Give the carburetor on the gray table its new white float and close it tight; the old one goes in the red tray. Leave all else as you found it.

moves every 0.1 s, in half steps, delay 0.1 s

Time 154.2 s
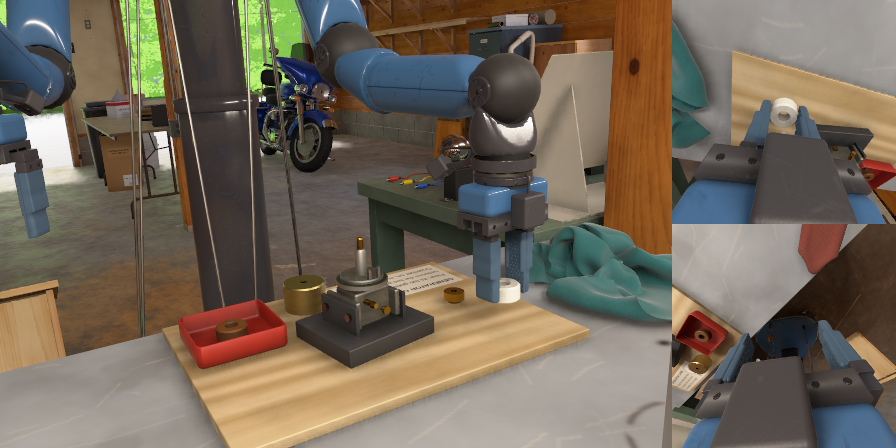C515 R404539406500600500401500511094e387496483 L547565407500600500412500453038e507496476

L468474503500572500500
L466474504502572501500
L466474502502572500500
L466474504500572500500
L466476504500574502500
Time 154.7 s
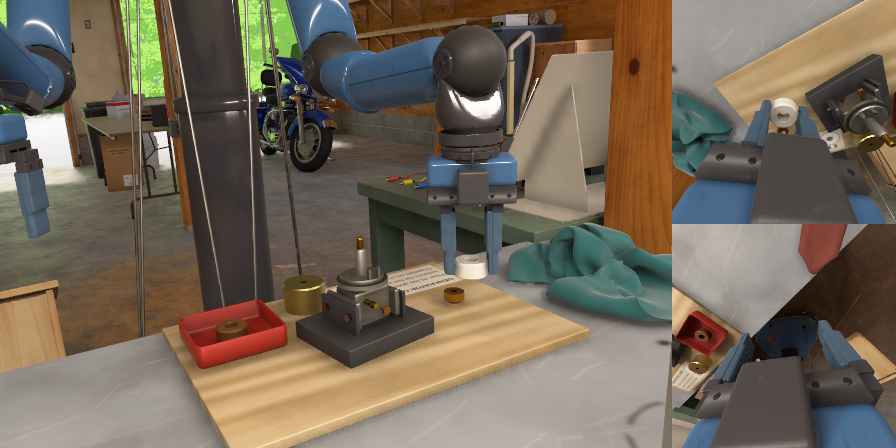C515 R404539406500600500401500511094e387496483 L537558408500600500402500521038e502499480

L466476502500574500500
L464476502500572500500
L464476504500572500500
L464478504500572500500
L464478504500574500500
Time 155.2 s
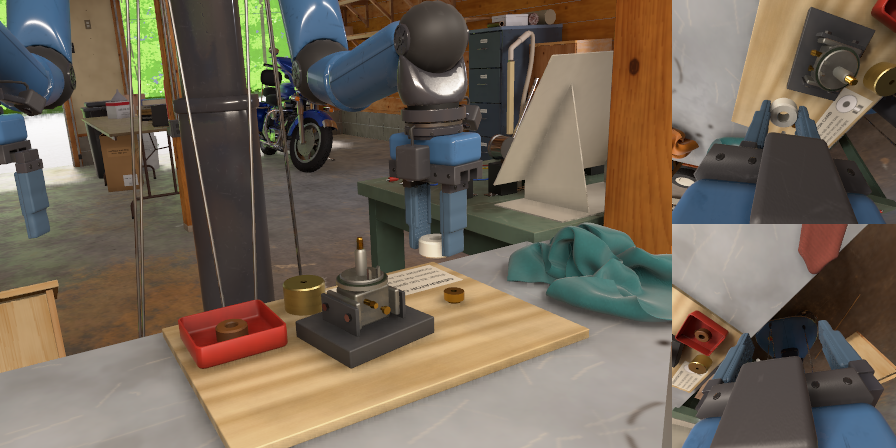C515 R404539406500600500401500511094e387496483 L527551409500600500440500580038e497501483

L464478502500574500500
L464480502500572500500
L462482505502572501500
L462482503500572502500
L458484504500572500500
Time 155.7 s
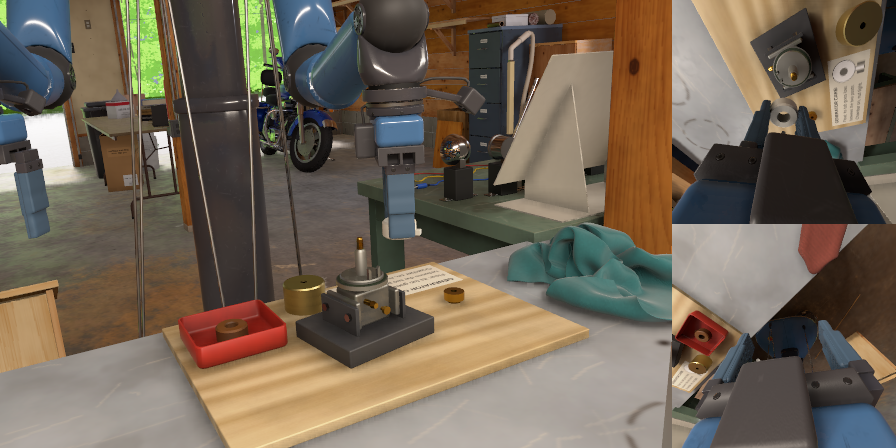C515 R404539406500600500401500511094e387496483 L517545410500600500506500600038e494502485

L456488504500566500500
L464500504500546500500
L474512504500524500500
L488510501
hold
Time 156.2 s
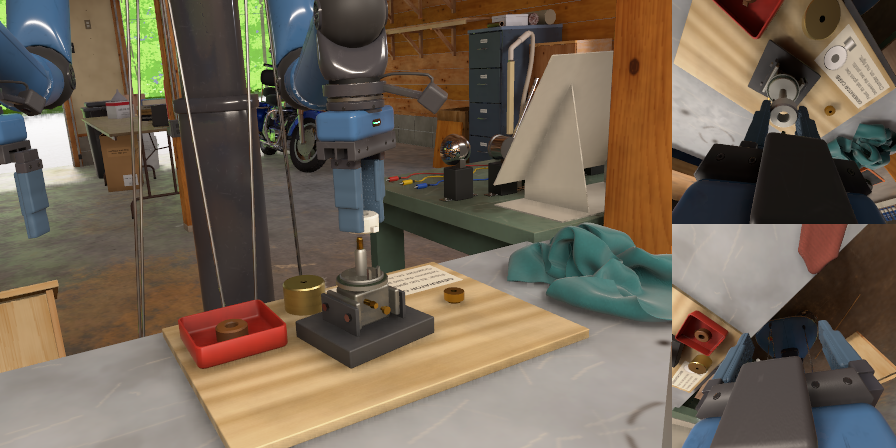C515 R404539406500600500401500511094e387496483 L507544411500600500554500584038e491503487

hold
hold
L498508500
L498518500500502500500
L500526500
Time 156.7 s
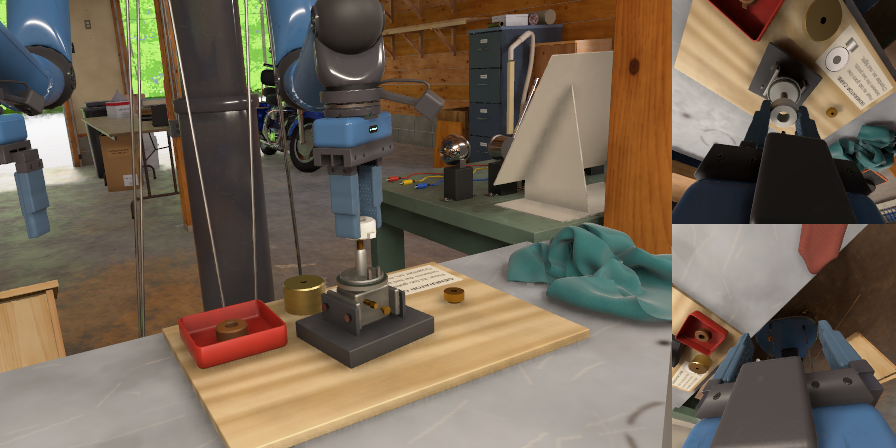C515 R404539406500600500401500511094e387496483 L506546411500600500554500584038e490503487

L500528500
L500528502
L500526502
L500522500
L500518500
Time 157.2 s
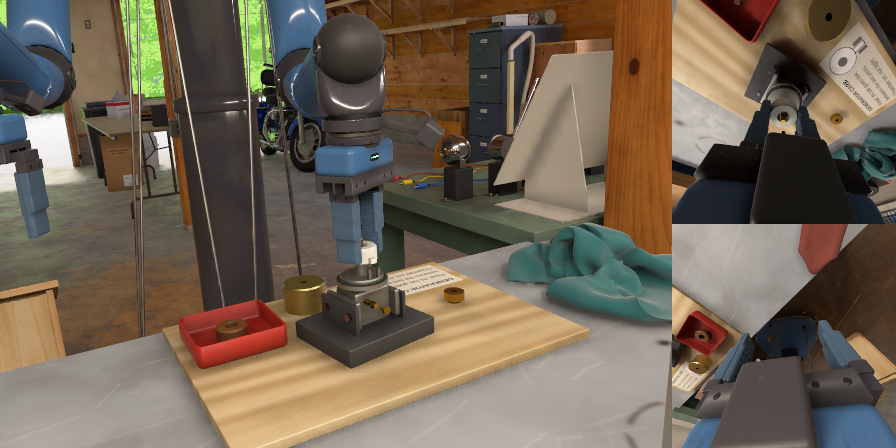C515 R404539406500600500401500511094e387496483 L507554411500600500555500584038e490504489

L500516500
L500516502
hold
L500502500
hold
hold
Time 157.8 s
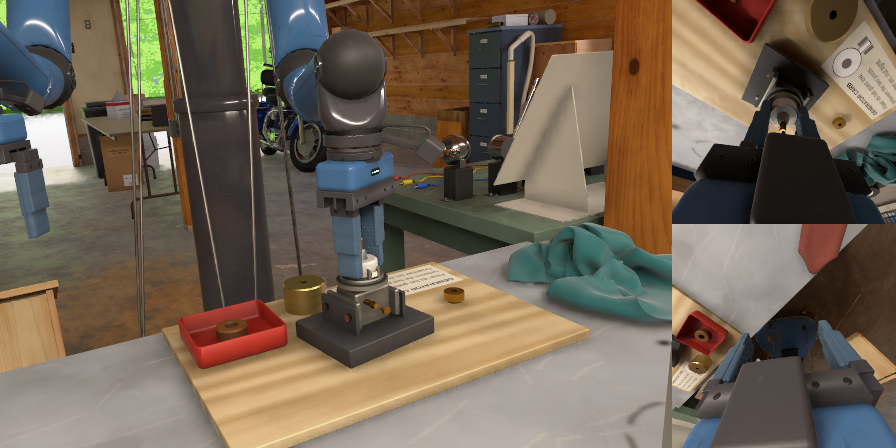C515 R404539407500600500401500511094e387496483 L507557411500600500555500584038e490504489

L500502500500500500513
hold
hold
hold
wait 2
L498498500
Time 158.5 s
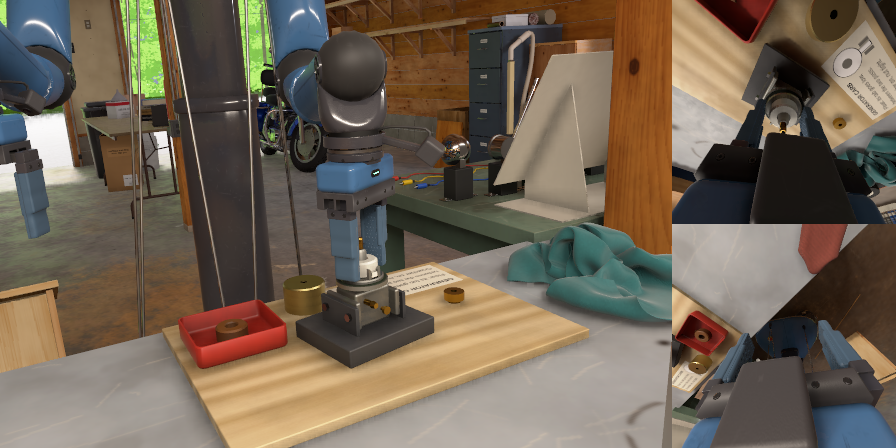C515 R404539406500600500401500511094e387496483 L507558411500600500555500584051e490504489

hold
hold
hold
L500482500
L500462500
L502450500
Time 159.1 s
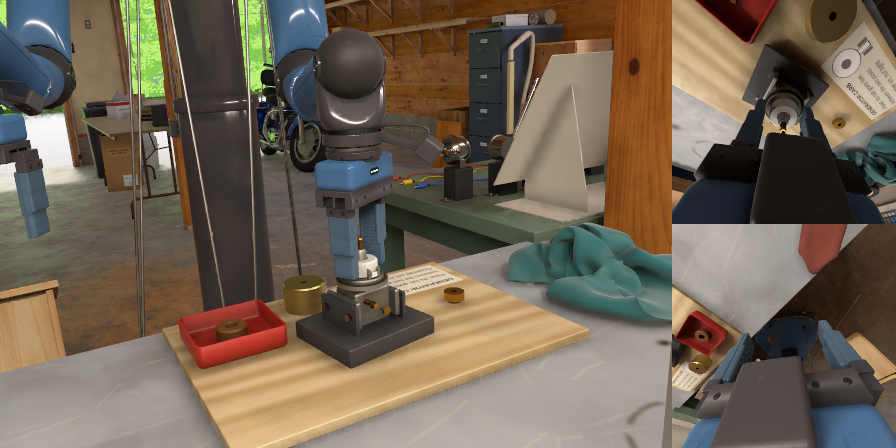C515 R404539406500600500401500511094e387496483 L506556411500600500555500584051e490504489

L499448502500498500523
L489466515500490500500
L478490528500478500500
L468508540500458502500
L464518546500438502500
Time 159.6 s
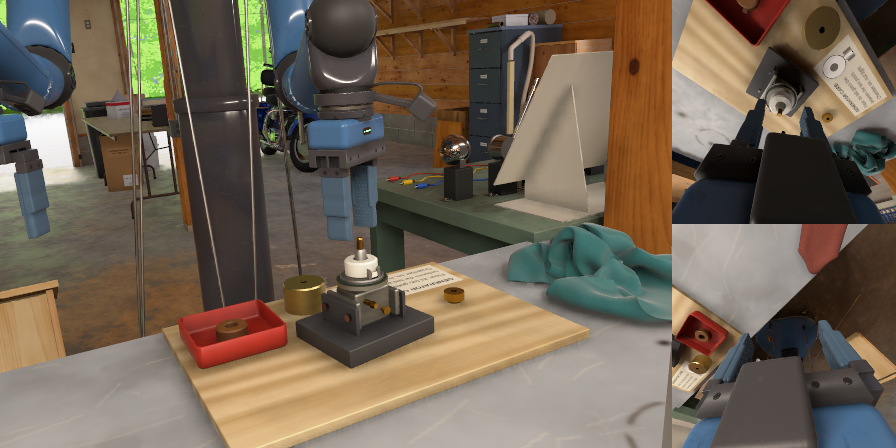C515 R404539406500600500401500511094e387496483 L504546414500600500547500588058e489504491

L462526548502432500500
L462532548502430500500
L464534546500430500500
L465536543500430500500
L468542540500430500500
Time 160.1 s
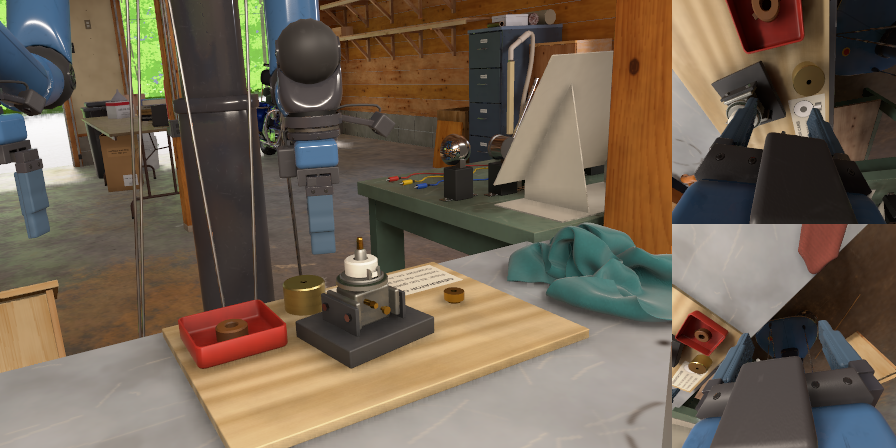C515 R404539406500600500401500511094e387496483 L494554427500600500485500599074e486507506

L471544536500434500500
L479542525500452502500
L487534515500474502500
L496520507500488500500
hold
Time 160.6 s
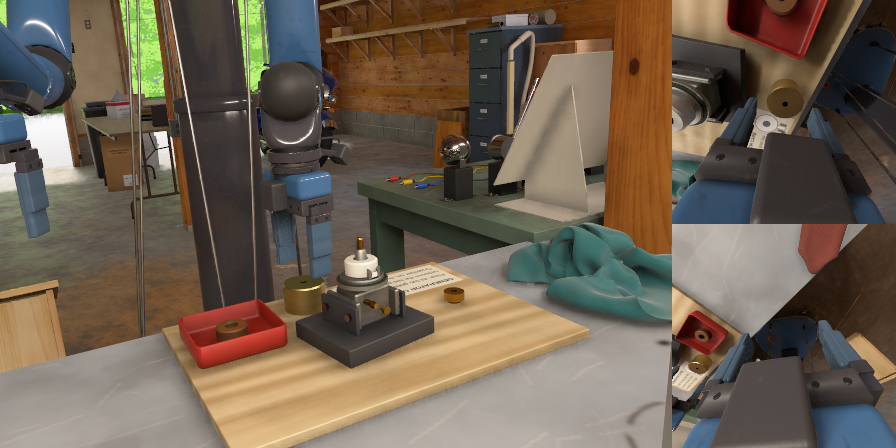C515 R404539407500600500401500511094e387496483 L487565435500600500439500580074e485507515

hold
hold
hold
L500510500
L500522500
L498530500
